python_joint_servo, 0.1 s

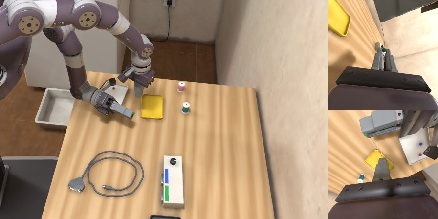R joints -24 65 21 54 0 40 -29, 525 13 895, 0 0 -100, -80 60 0, 0. L joints -29 80 69 23 -4 -81 -119, 490 -66 863, 84 -54 -3, -25 -43 87, 11. Torso joints 838. Camera 444 -1067 1974, 12 67 -73, 99 -7 9
right.servo_j([-0.412, 1.131, 0.373, 0.940, -0.006, 0.694, -0.509])
right.gripper.move(0.000)
left.servo_j([-0.508, 1.399, 1.209, 0.407, -0.067, -1.416, -2.081])
left.gripper.move(0.011)
torso.move(0.838)

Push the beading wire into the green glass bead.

right.servo_j([-0.407, 1.123, 0.380, 0.950, -0.007, 0.685, -0.514])
left.gripper.move(0.000)
